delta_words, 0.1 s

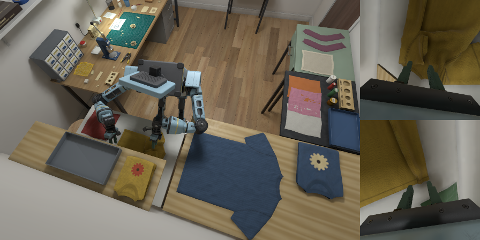R -611 1295 469, -10 85 -52, -29 -52 -80, 36. L -286 1289 446, -23 83 -51, 22 55 80, 40. Base. Camera 1382, -6 89 45, 100 7 0

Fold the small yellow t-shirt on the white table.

R right 4 down 1 away 9 tipaway 2 L right 2 down 2 away 8 tipaway 2 tipright 1
